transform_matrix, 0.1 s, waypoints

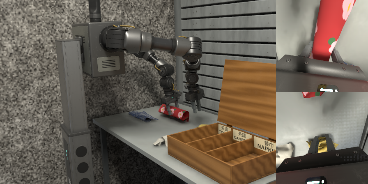R 591 -138 117, 17 3 -98, 97 15 17, 24. L 575 112 56, 23 4 -97, -96 -14 -24, 57. Base. Camera -468 -1693 639, 39 90 -21, 91 -41 -6
right matrix: -0.149 0.974 0.172 0.591 0.989 0.146 0.029 -0.138 0.003 0.174 -0.985 0.117; gripper: 0.024
left matrix: 0.149 -0.961 0.233 0.575 -0.989 -0.145 0.036 0.112 -0.001 -0.236 -0.972 0.056; gripper: 0.057
base: 0.000 0.000 0.000

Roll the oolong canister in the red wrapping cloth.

right matrix: -0.149 0.976 0.160 0.591 0.989 0.147 0.025 -0.139 0.001 0.162 -0.987 0.117
left matrix: 0.149 -0.960 0.236 0.612 -0.989 -0.145 0.036 0.117 0.000 -0.238 -0.971 0.040; gripper: 0.052
